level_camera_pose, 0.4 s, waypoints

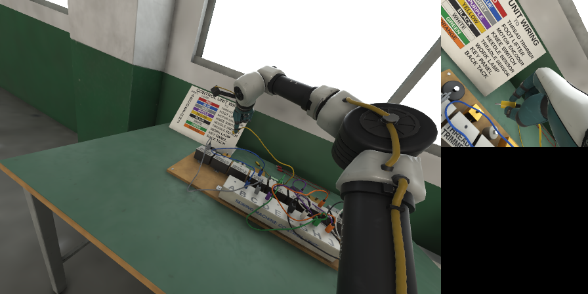R 133 169 605, 25 95 18, 12 -21 97, 2, tips 17 34 125, 16 59 126, 7 45 64, -10 43 57, -22 42 52. Base. Head -52 10. Camera 373, 14 41 90, 94 -33 0
R533542401525595518512479597002t500500500i500500500m500500500r500500500l500500500 B500500500 E500500

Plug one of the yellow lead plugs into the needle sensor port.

R542547389551583520498477597000t500510497i501490496
